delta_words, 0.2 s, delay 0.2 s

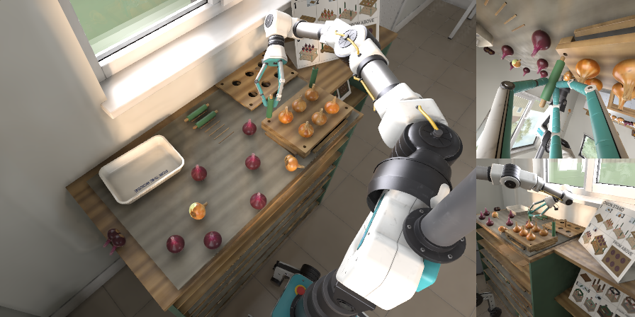R 114 833 795, -6 53 -84, 100 -3 -9, 13, tips 0 -24 200, 6 4 200, -6 5 201. Base. Camera 969, -1 83 56, 100 1 0

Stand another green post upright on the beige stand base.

R right 1 down 10 near 1 tipright 1 close 13t500515496i498491498m504488497 B500500500
